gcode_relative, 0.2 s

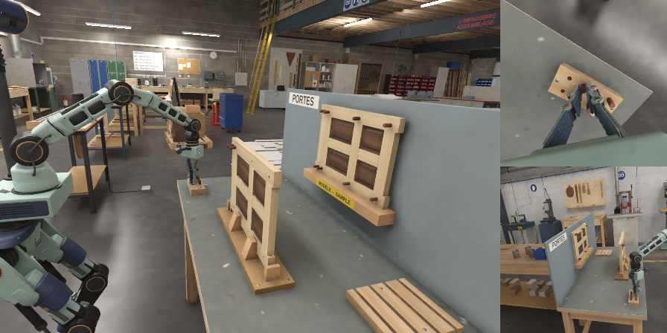R 614 224 61, 0 0 -100, -71 70 0, 12. Base. Camera 463 -1147 564, 30 91 -30, 95 -30 4

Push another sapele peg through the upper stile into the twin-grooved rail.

G91 G1 X0.0 Y0.0 Z10.9 A0.0 B0.0 C0.0 S0.0
